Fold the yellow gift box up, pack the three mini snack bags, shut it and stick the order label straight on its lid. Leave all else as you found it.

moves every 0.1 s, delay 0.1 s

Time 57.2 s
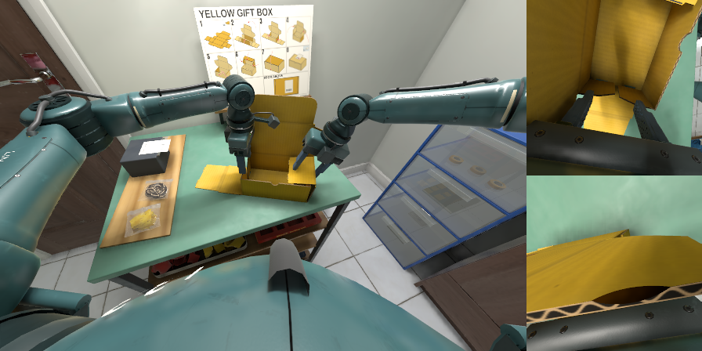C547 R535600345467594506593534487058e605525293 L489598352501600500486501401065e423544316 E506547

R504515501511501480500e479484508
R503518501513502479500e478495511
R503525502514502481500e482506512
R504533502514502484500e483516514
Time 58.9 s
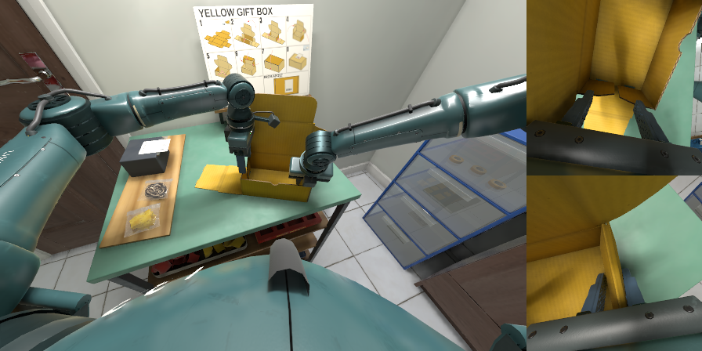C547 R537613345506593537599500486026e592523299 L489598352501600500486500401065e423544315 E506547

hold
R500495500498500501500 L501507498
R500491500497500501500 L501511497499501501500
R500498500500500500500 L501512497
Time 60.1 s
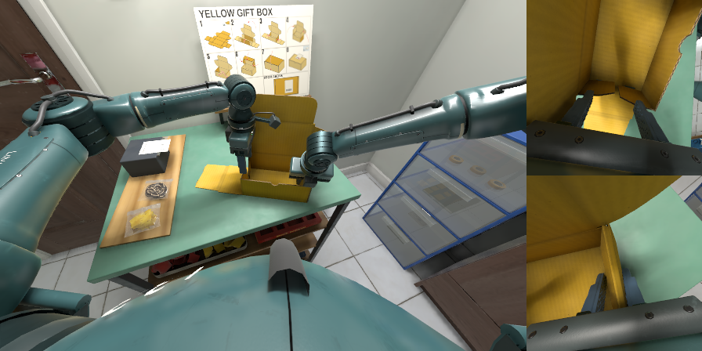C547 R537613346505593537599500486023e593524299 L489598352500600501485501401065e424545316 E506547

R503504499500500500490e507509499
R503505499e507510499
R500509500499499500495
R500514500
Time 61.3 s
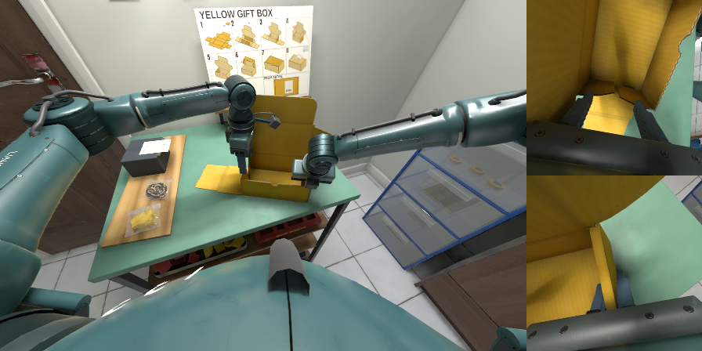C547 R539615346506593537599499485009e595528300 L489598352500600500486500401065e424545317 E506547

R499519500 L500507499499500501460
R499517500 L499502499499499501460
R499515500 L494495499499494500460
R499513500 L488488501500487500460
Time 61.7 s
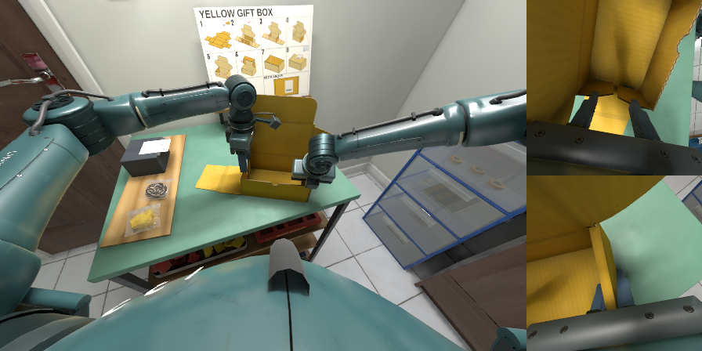C547 R539615346506593537599499486009e595528299 L489598351500600500487500401045e424545316 E506547

R499511500 L480487502500478500460
L473492502500469500500
L469496503500465500500e475496490
L467498503500463500500e476496489
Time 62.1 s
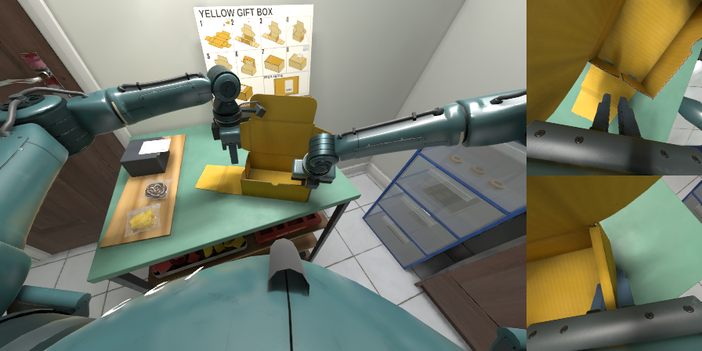C547 R539615346506593537599499486009e596528299 L480593351500600500524500403009e417543314 E506547

R499511500500500501500 L466502504499463500500e476499488
L465508506499463500500
L464516508500463500500
L463521510500463501500
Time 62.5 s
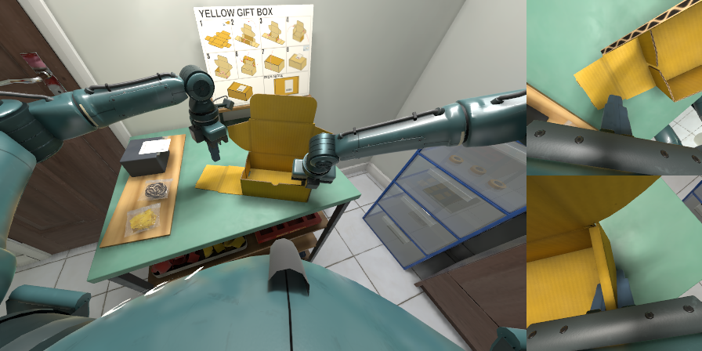C547 R539615346506593537599500486009e596528299 L465595353501600500571499430000e407542308 E506547

L462523510500464501500
L464522510500466500500
L471518508500473500500
L481512506500482500500e493502494
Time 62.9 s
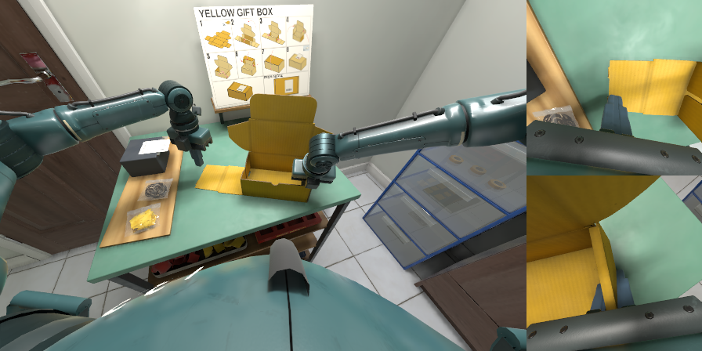C547 R539615346506593537599500486009e596528299 L449604357501600500597499474000e399547303 E506547

L491507503500491500500e497497498
Le499499499
L500501501
hold
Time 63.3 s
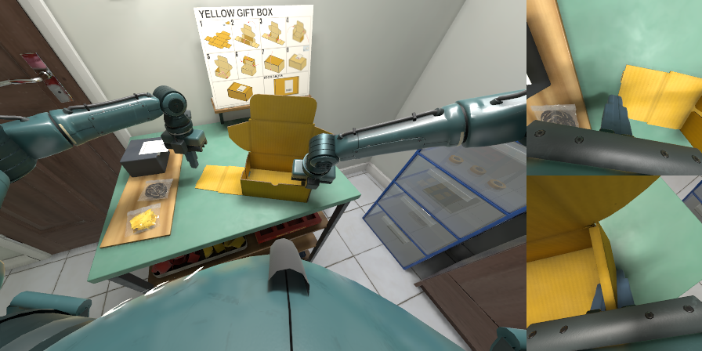C547 R539615345506593537599500486009e596528299 L446606358501600500599499486000e397548301 E506547

L500503501
L498511500
L497520500500499500500
L497524499
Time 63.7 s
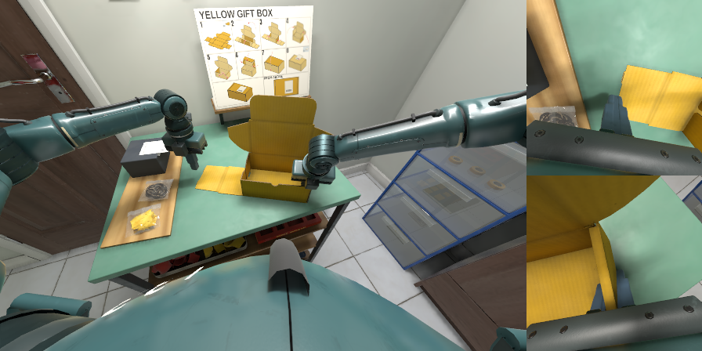C547 R539616346506593537599500486009e596528299 L445609357501600500599499486000e397548301 E506547

L498523500
L500518500
L504513500
L507506500500500501500
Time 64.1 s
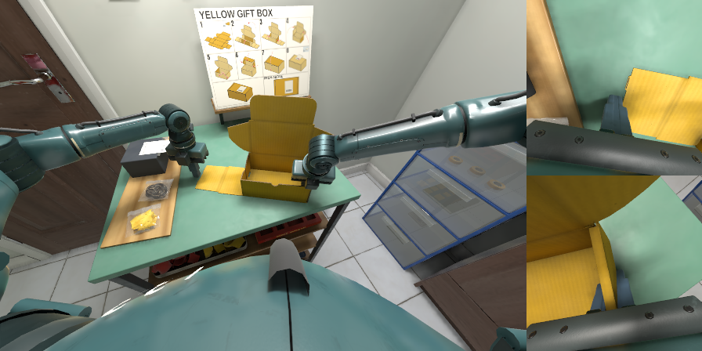C547 R539616346506593537599500486009e596528299 L445617357501600500599499487000e397552300 E506547

L509501500
L509496500
L508489500
L509483499
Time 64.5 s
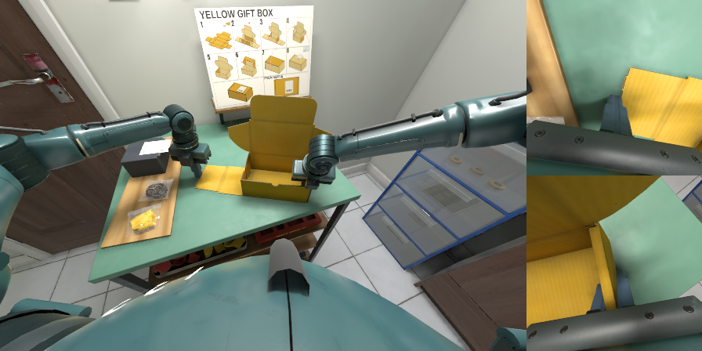C547 R539616345506593537599499486009e596528299 L446617357499600501599502487000e398552301 E506547

L511481499499501497500
L514480499499501494500e499490501
L517481499498500490500e497494498
L521485498497500483500e494500495
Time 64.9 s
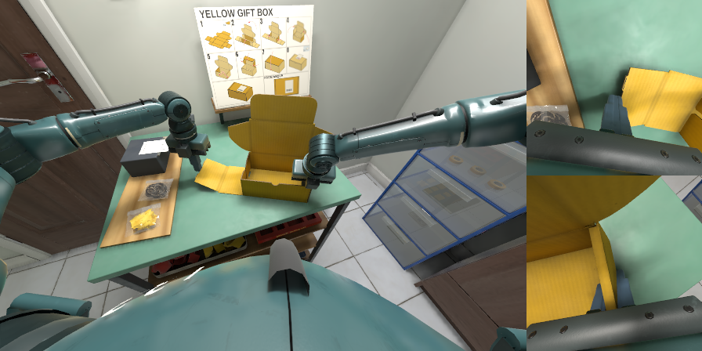C547 R539615346506593537599499486009e596527299 L449607357502600500599498487000e398548302 E506547

L524491497496501476500
L525497497497501477500
L521499499497500482500
L512499500498500489500
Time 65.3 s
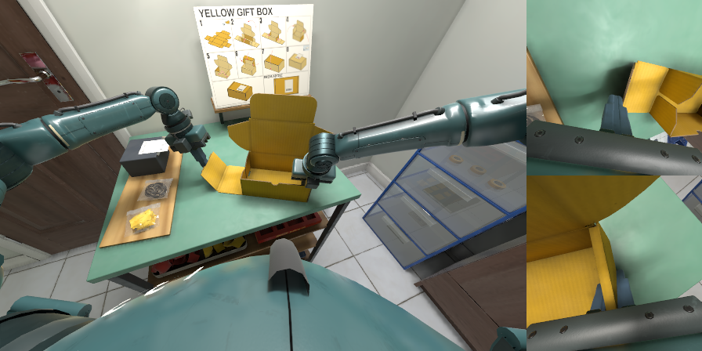C547 R539615346506593537599500486009e596528299 L457603355531595496594469487000e395550299 E506547

hold
hold
hold
hold
L501501500
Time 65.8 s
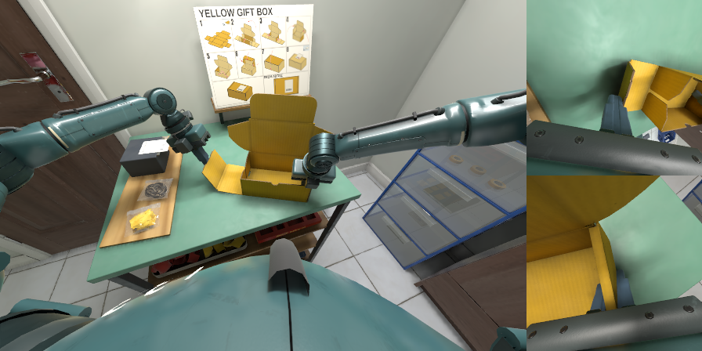C547 R539615346506593537599500486009e596528299 L459603355537593495592463487000e394551298 E506547

L501501499
hold
hold
L501501501
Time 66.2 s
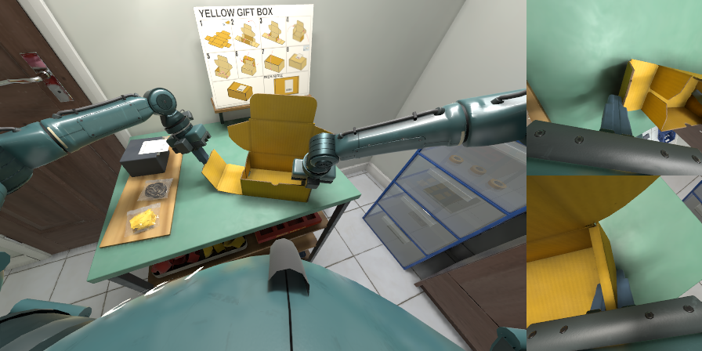C547 R539615346506593537599500486009e596528299 L459603355537593495592463487000e394551298 E506547

hold
L502501501500500497540
L503502501499499492540
L506502501498499487540
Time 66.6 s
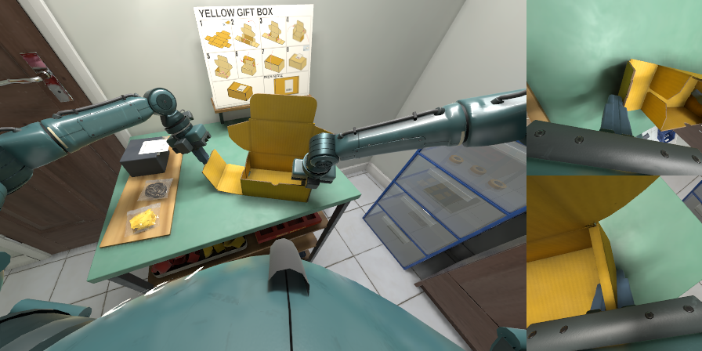C547 R539615346506593537599500486009e596528299 L460603355538592495591461487000e394551298 E506547

L511502500497500484540
L514502500498500483540
L515502500498500484540
L515503499498500486540
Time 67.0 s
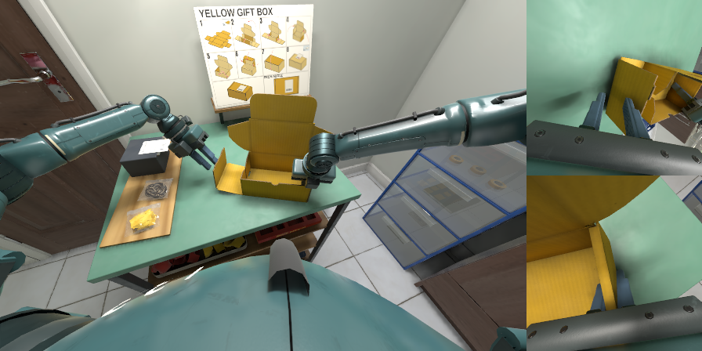C547 R539615346506593537599500486009e596528299 L463603354557582492581442489034e393556295 E506547

L515504499498500488533
L514505499498499490500
L513505499498499492500
L512504499499500493500
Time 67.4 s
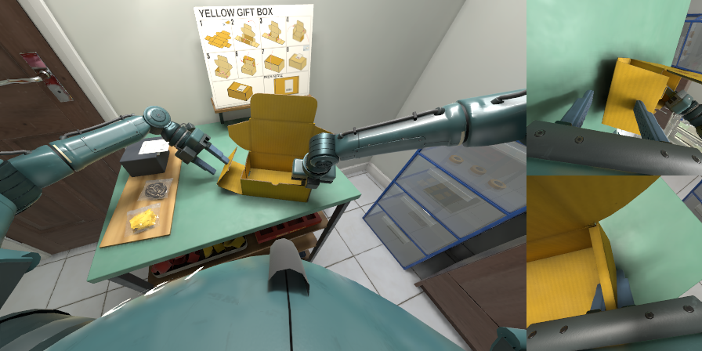C547 R539615346506593537599500486009e596528299 L469604354571570491569428491070e393561294 E506547

L512503499499500494500e503503502
L511503499499500496500
L510502500500500497500
L508502500500500498500
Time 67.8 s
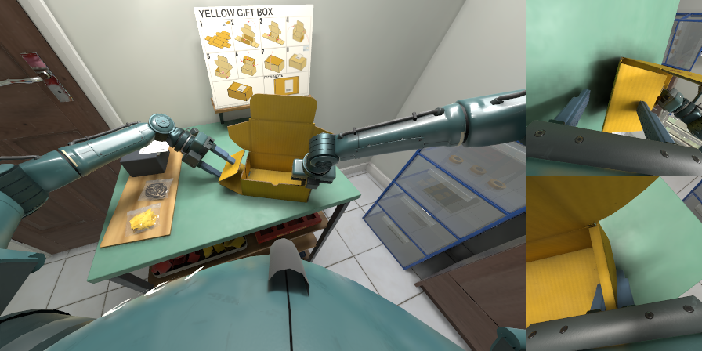C547 R539615346506593537599500486009e596528299 L474605353577563490562422492076e394563295 E506547

hold
hold
hold
L506498500500500501482
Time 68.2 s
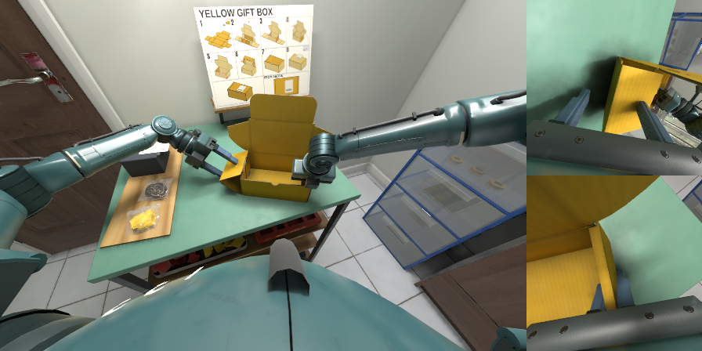C547 R539615346506593537599500486009e596528299 L476605353578561490561421492076e395564295 E506547

L513494499500500503500
L518491499500501507500
L520490498501501510500
L522491498502500514500
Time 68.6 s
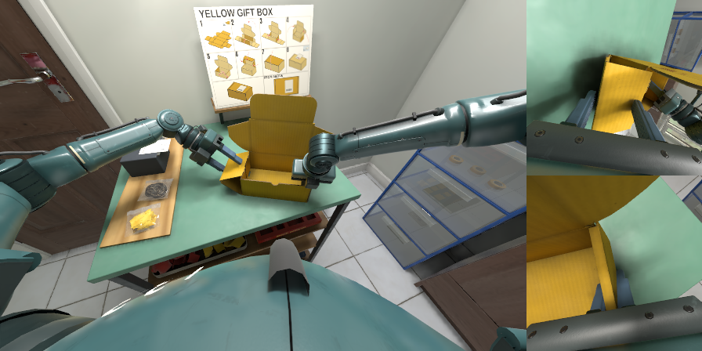C547 R539615346506593537599500486009e596528299 L482602352574567490566425491058e396562297 E506547

L522493498502500518500
L520497498502500522500
L516501499503500523500
L512503500503500521500
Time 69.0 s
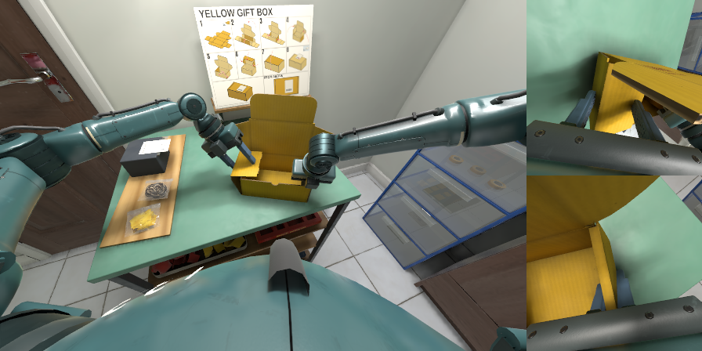C547 R539615346506593537599500486009e596528299 L490599351553585493584447489059e403555305 E506547

L509503500502500518500
L505503501501500510500e515489509
L501502501501500503500
hold
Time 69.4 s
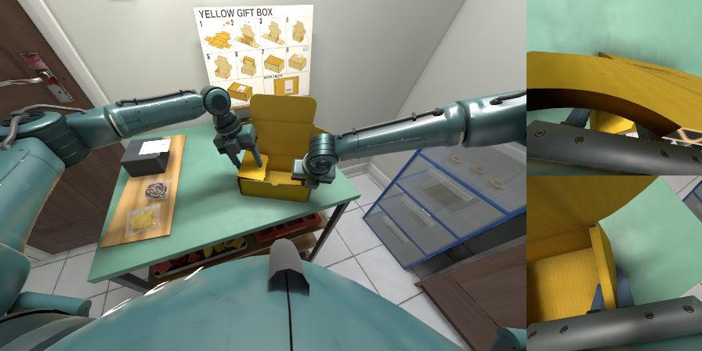C547 R539615346505593537599500486009e596528299 L493600351534594495593466488058e413549311 E506547

hold
hold
L498506502505500506468
L496511503512499513500
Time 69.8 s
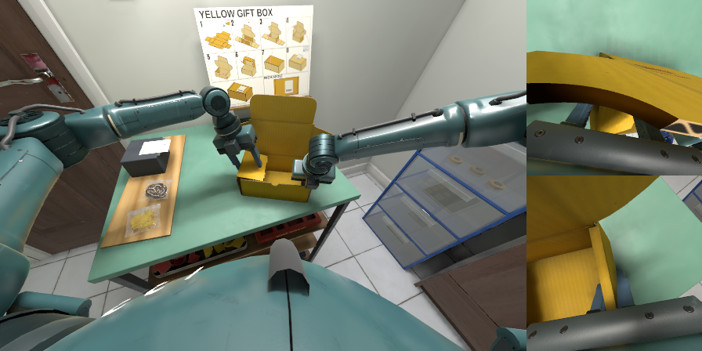C547 R539615346506593537599500486009e596528299 L493601351534594497593466488058e412548311 E506547

L496516504516498516500
L497519504518498516500
L498522504519497513500
L500521503518497509500
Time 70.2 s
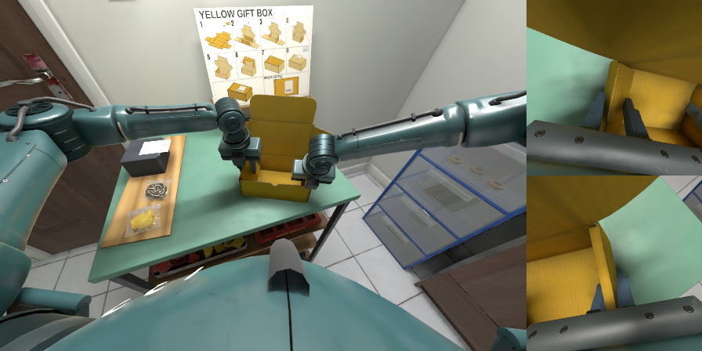C547 R539615346506593537599500486009e596528299 L491607352511597521599492485027e416545313 E506547

L500522502513498505500
L500522501506500502500
L500517500501500500497
L500511500500500500496
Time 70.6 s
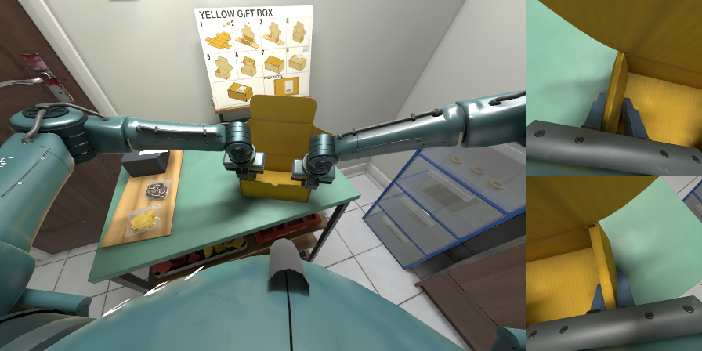C547 R539615346506593537599500486009e596528299 L491613353505593537599500487027e418547314 E506547

hold
hold
hold
hold
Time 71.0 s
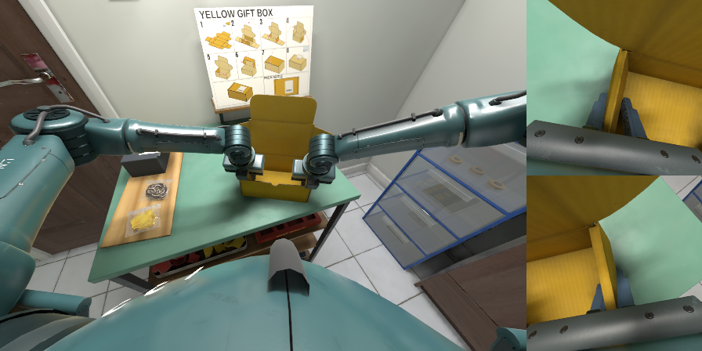C547 R539615346506593537599500486009e596528299 L491614353505592538599500487025e418548314 E506547

L499505500499500500490
L496505501499500500490
L498505500499500500491
L498506500
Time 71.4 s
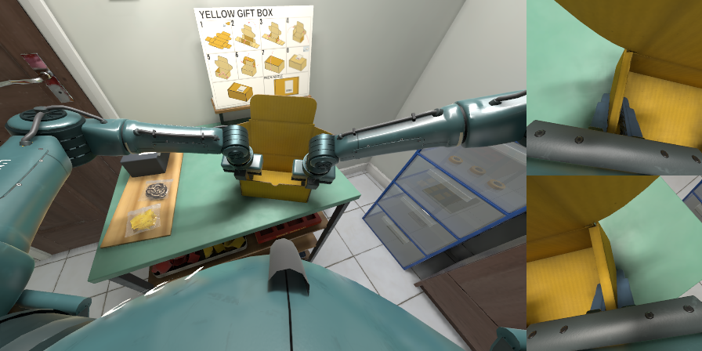C547 R539615346506593537599500486009e596528299 L490614353505593538599500487014e417548313 E506547

L500510500499499500495e502501501
L501515500
L502520500
L502525499499500501500
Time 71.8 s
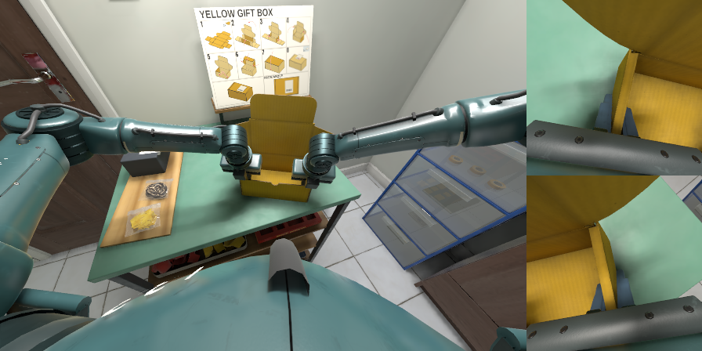C547 R539615346506593537599500486009e596528300 L489614353505592538599500487009e416547314 E506547

L501525499
hold
hold
hold
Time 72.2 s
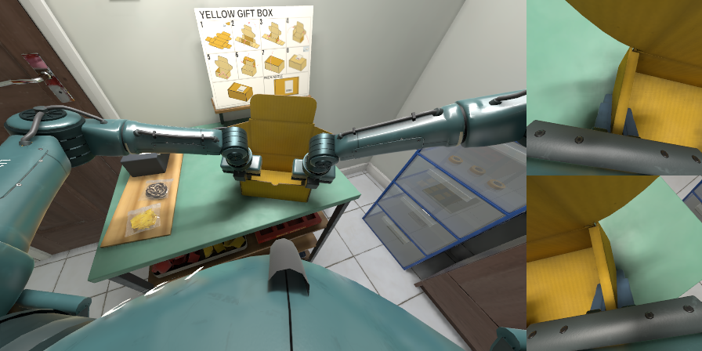C547 R539615346506593537599500486009e596528300 L489615353505592538599500486009e417548314 E506547

R499509500500500500540 L502519499499499500540
R499506500500499500540 L502515499499499500540
R499502500500499500538 L501507498499499501540
R498495499 L501497498500499501540
R498482497499500500500e502485496 L501484495500499501540
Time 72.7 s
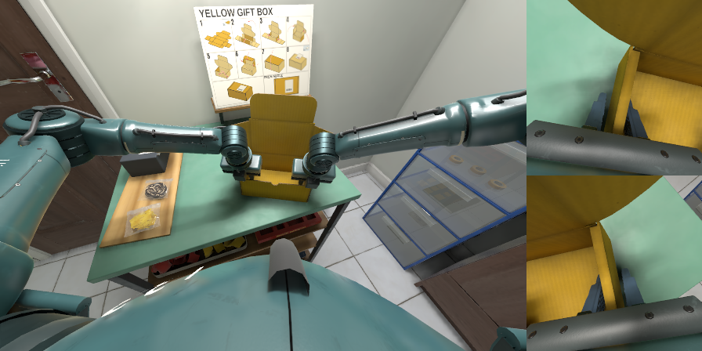C547 R539615345505593536599500487030e596528299 L489615352505593535599499487031e416548313 E506547

R498470493497500501500e504479493 L499470493499499501540
R499461490495500501500 L497460490495500501540
R501458489491500501500 L495457489491500501540
R509457490488500501500 L489460487489498502539e493477496
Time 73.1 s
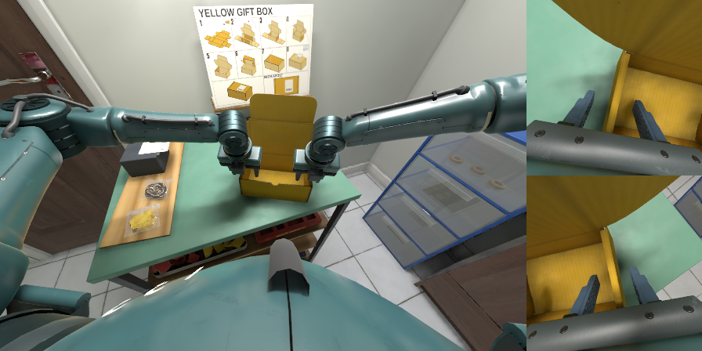C547 R538604342504595532599500487050e598521296 L489604349504595531599500487067e415542312 E506547

R519459490485500502500 L480467484489496502500
R535466489485500502500 L466481479491494501500
R546474489487500502500 L454494474495491500500
R545480490489500501500 L447501471497489500500
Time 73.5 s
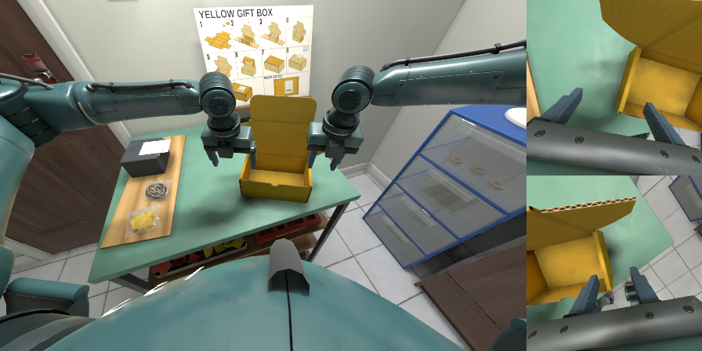C547 R546587337502599513599500487050e605516289 L480591342501598518600500492103e408536309 E506547

R537485492492500501500e517499482 L445503470498489500500
R522493495495500500500 L444504470498489500500e456503456
R510498498 L444504470498488500500e459503451
L445503470498488500500e461504445
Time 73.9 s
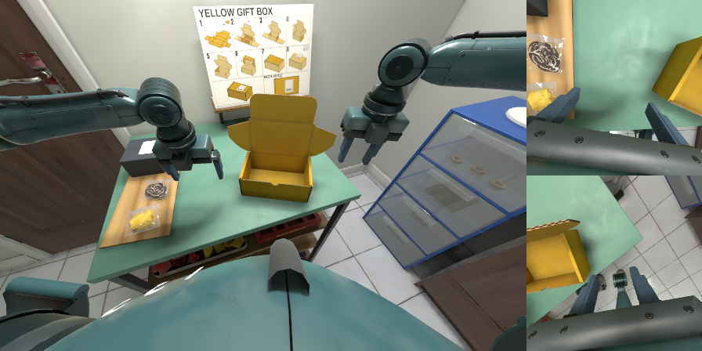C547 R561579334500600501599501487050e614515281 L457591329499599515600500508106e389537292 E506547

L444504469498489500500
L445504470499489500500
L448504472499490501500
L460503478498492501500
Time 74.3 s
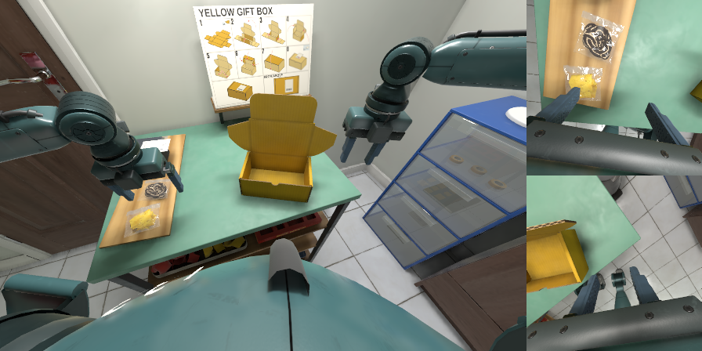C547 R562579334500600500599500487050e614515281 L434592316498599513597499525106e374540267 E506547

L473502485499494500500
L487501493
L495501498
L499501500499500501500
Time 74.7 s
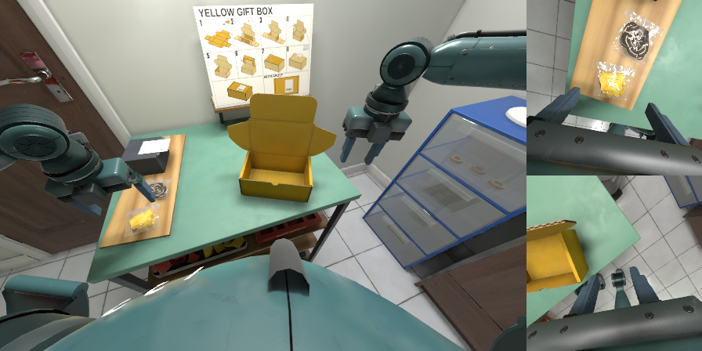C547 R562579334500600500599500487050e614515281 L422593309497599512594499533106e370542250 E506547

hold
R500500500
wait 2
L500499500
hold
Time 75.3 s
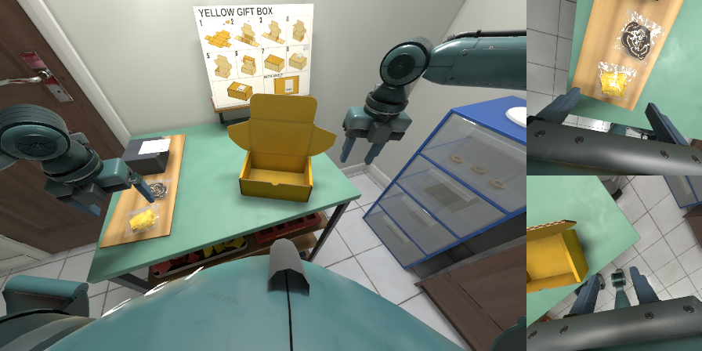C547 R562579334500600500599500487050e614515281 L421593309496599511594500533106e370542251 E506547

hold
hold
R500500499 L499509502500499500500
L498520503500498499500
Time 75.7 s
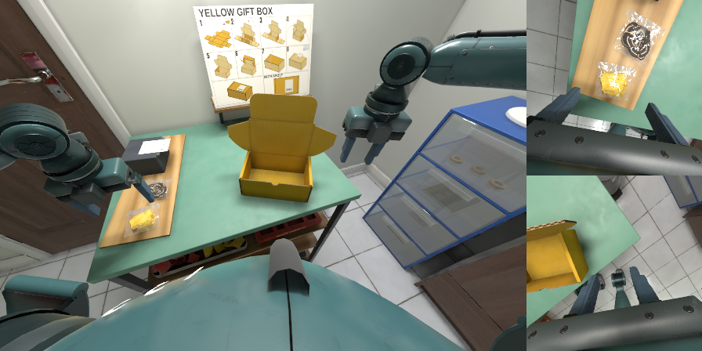C547 R562579334500600500599500487050e614515281 L421593309496599511594500533106e370542251 E506547

L498531505501497499500
L497536505501496500500
L498534504
L499528504
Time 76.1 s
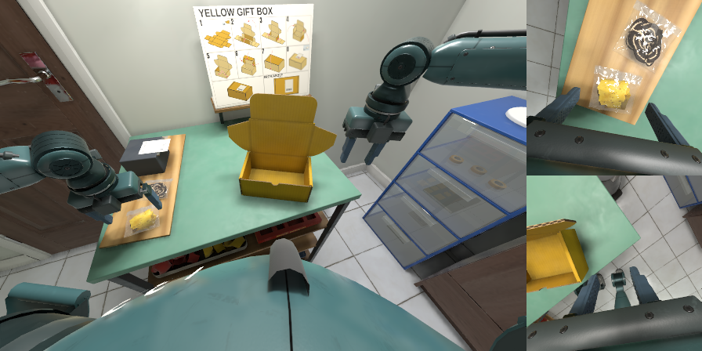C547 R562579334500600500599500487050e614515281 L420606311496599511593500538106e370543252 E506547

L499521503
L499514501
L500507500
L500502500
